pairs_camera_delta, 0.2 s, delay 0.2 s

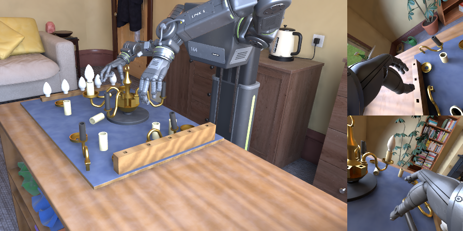R -265 -149 1371, -2 99 -12, -77 -9 -62, 81, tips 12 -11 103, 19 87 105, 6 90 105, -9 34 55, -18 33 50. L -71 -53 922, -4 91 40, 45 -34 82, 36, tips 13 -15 105, 20 -64 106, 5 -64 105, -8 -34 56, -18 -33 50. Base. Camera 521, 4 -92 -40

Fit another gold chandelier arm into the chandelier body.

R: position x=-23 y=-1 z=+23 rotation rx=+6.7 ry=+20.9 rz=+0.8 thumb thumb_x=+0 thumb_y=+0 thumb_z=+0 index index_x=+0 index_y=+2 index_z=-1 middle middle_x=+0 middle_y=+0 middle_z=+0 little little_x=+0 little_y=+0 little_z=+0 | L: position x=+0 y=+0 z=+0 grip=+1 thumb thumb_x=+0 thumb_y=+0 thumb_z=+0 index index_x=+0 index_y=+0 index_z=+0 middle middle_x=+0 middle_y=+0 middle_z=+0 ring ring_x=+0 ring_y=+0 ring_z=+0 little little_x=+0 little_y=+0 little_z=+0 | base forward=+0 left=+0 turn_left=+0.0
